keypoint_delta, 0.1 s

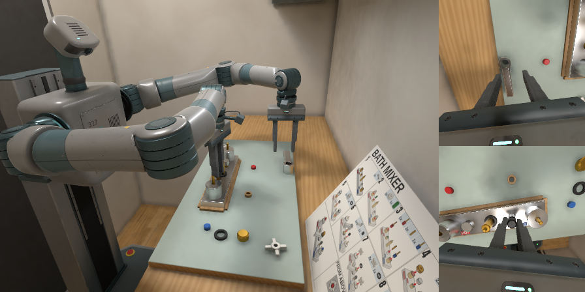R -29 454 778, 0 100 0, -49 0 -87, 23. L 223 442 911, 0 100 0, -99 0 15, 55. Base. Camera 556, -2 42 91, 100 5 0

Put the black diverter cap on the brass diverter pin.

R500502499505499510495500492 L500500500
